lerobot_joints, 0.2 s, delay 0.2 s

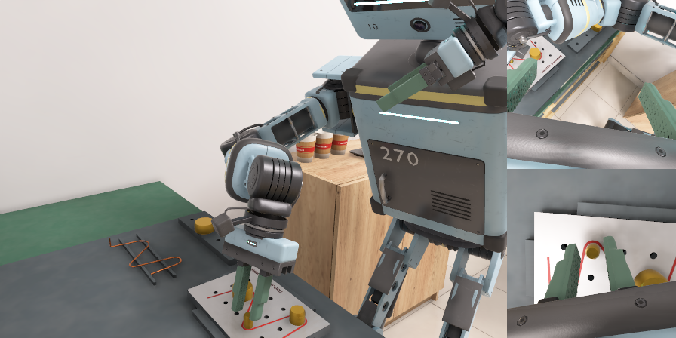R joints 98 12 -70 78 -128 88 52, 627 -37 870, 34 5 -94, 13 -99 0, 27. L joints 106 29 -32 131 -86 89 29, 369 42 1188, 23 -76 -61, -94 -34 7, 110. Torso joints 394. Camera 998 354 1278, -67 -68 -31, -71 70 0
{"right_j1.pos": 97.8, "right_j2.pos": 12.4, "right_j3.pos": -69.7, "right_j4.pos": 78.2, "right_j5.pos": -128.4, "right_j6.pos": 88.1, "right_j7.pos": 51.7, "right_grip.pos": 24, "left_j1.pos": 105.5, "left_j2.pos": 29.4, "left_j3.pos": -31.6, "left_j4.pos": 130.8, "left_j5.pos": -86.3, "left_j6.pos": 89.1, "left_j7.pos": 29.3, "left_grip.pos": 100, "t1.pos": 393.6}

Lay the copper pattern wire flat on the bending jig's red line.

{"right_j1.pos": 99.4, "right_j2.pos": 20.2, "right_j3.pos": -66.4, "right_j4.pos": 84.2, "right_j5.pos": -125.9, "right_j6.pos": 92.5, "right_j7.pos": 53.4, "right_grip.pos": 21, "left_j1.pos": 105.6, "left_j2.pos": 29.4, "left_j3.pos": -31.6, "left_j4.pos": 130.7, "left_j5.pos": -86.4, "left_j6.pos": 89.1, "left_j7.pos": 29.3, "left_grip.pos": 100, "t1.pos": 393.6}
